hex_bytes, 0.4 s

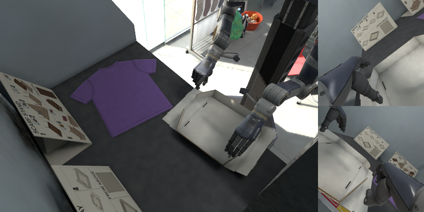R 161 893 733, -24 92 -31, -55 -39 -74, 27, tips 16 18 107, 16 76 108, 6 44 74, -10 40 66, -21 39 59. L 271 880 435, -18 97 -19, 69 26 68, 96, tips 15 13 123, 21 -104 125, 4 -106 125, -12 -107 122, -28 -103 103. Base. Camera 1738, -3 82 58, 100 4 0

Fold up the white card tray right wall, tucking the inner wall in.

7A95D08F574A7479C6B3180080080080080080080080080080080080080080080093E62694A800800800000800800800800800800800800800800800800800800800800800800
